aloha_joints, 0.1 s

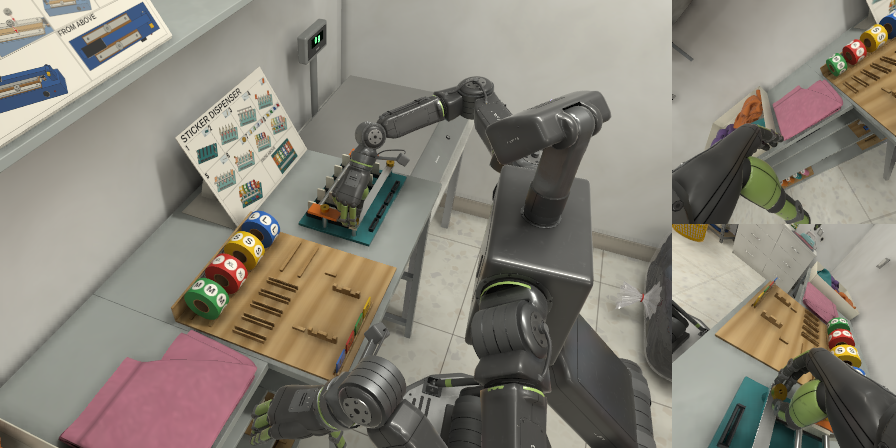R joints 95 66 -104 108 115 -53 -48, 423 -221 847, 0 -2 -100, 20 98 -1, 16, tips 15 31 124, 24 63 126, 6 62 126, -10 41 58, -21 40 52. L joints 139 107 -99 125 -91 95 -161, 311 440 1020, -1 0 -100, -100 0 1, 96, tips 15 12 123, 21 -106 124, 4 -106 125, -13 -107 122, -28 -104 102. Torso joints 328. Base. Camera 147 783 1792, 23 -70 -68, -95 -31 0
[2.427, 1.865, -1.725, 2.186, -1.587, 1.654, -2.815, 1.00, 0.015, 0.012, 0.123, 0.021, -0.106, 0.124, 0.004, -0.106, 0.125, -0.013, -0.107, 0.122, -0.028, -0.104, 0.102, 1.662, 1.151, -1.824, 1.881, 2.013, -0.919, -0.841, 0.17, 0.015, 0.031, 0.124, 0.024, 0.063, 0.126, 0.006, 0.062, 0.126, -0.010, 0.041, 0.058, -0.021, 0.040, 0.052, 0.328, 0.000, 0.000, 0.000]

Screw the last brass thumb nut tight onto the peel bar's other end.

[2.429, 1.863, -1.722, 2.185, -1.585, 1.657, -2.814, 1.00, 0.015, 0.012, 0.123, 0.021, -0.106, 0.124, 0.004, -0.106, 0.125, -0.013, -0.107, 0.122, -0.028, -0.104, 0.102, 1.740, 1.226, -1.907, 2.033, 1.737, -0.762, -0.340, 0.02, 0.017, 0.041, 0.121, 0.023, 0.054, 0.124, 0.006, 0.057, 0.123, -0.010, 0.041, 0.057, -0.021, 0.041, 0.052, 0.327, 0.000, 0.000, 0.000]
